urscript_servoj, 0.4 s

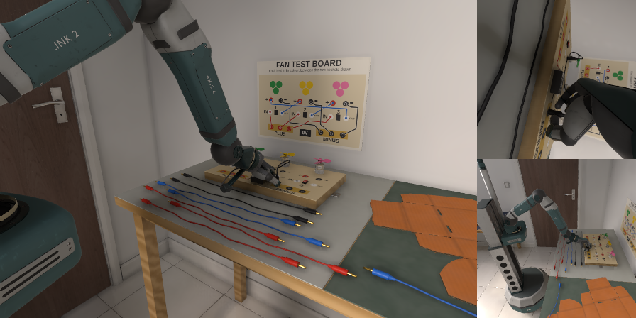R joints 23 51 105 -37 -61, 657 -275 37, 31 -70 -64, 93 37 5, 8, tips 15 30 107, 18 62 109, 7 45 63. Torso joints 596. Base. Camera -125 -415 364, 90 30 -31, 31 -95 -3
servoj([0.3979, 0.8877, 1.8303, -0.6424, -1.0635])
rq_move(232)
set_thumb([0.015, 0.030, 0.107])
set_index([0.018, 0.062, 0.109])
set_middle([0.007, 0.045, 0.063])
set_torso([0.596])
set_base([0.000, 0.000, 0.0000])

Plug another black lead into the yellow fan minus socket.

servoj([0.3775, 0.7731, 1.9334, -0.6314, -1.0494])
rq_move(220)
set_thumb([0.017, 0.027, 0.107])
set_index([0.017, 0.067, 0.108])
set_middle([0.006, 0.043, 0.074])
set_base([0.000, 0.000, -0.0004])
